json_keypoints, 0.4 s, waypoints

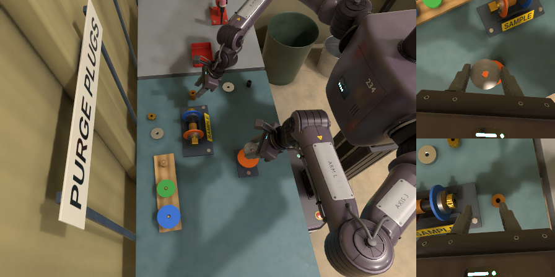R 529 -314 899, 50 -7 -86, -14 -99 0, 48. L 397 29 999, 41 -25 -87, -53 -85 -1, 53. Base. Camera 615 379 1819, -9 -44 -89, -99 16 1
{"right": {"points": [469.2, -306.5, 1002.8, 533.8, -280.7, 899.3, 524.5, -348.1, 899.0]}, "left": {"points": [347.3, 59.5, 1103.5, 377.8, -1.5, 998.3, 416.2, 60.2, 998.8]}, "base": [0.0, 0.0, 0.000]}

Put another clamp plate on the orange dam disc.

{"right": {"points": [492.8, -330.4, 968.1, 559.2, -311.9, 864.1, 542.8, -378.0, 864.2]}, "left": {"points": [336.6, 36.3, 1096.8, 366.2, -23.0, 991.9, 402.5, 28.8, 991.9]}, "base": [0.7, -0.6, 0.000]}
